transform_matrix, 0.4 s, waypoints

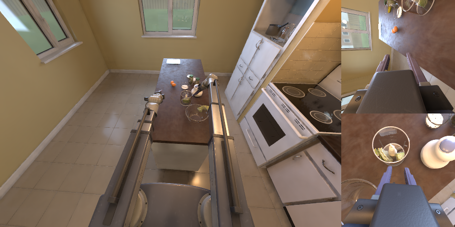R 904 -172 141, 31 36 -88, 72 -70 -3, 32. L 758 121 239, 88 -6 -47, -47 -20 -86, 45. Camera 40 5 811, 67 4 -74, 7 -100 0
right matrix: 0.622 0.718 0.311 0.904 0.624 -0.695 0.356 -0.172 0.472 -0.027 -0.881 0.141; gripper: 0.032
left matrix: 0.042 -0.472 0.881 0.758 -0.978 -0.198 -0.059 0.121 0.202 -0.859 -0.470 0.239; gripper: 0.045

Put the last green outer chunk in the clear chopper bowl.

right matrix: 0.727 0.670 0.154 0.881 0.546 -0.699 0.463 -0.197 0.417 -0.252 -0.873 0.142
left matrix: 0.038 -0.473 0.880 0.758 -0.979 -0.192 -0.061 0.121 0.198 -0.860 -0.471 0.239
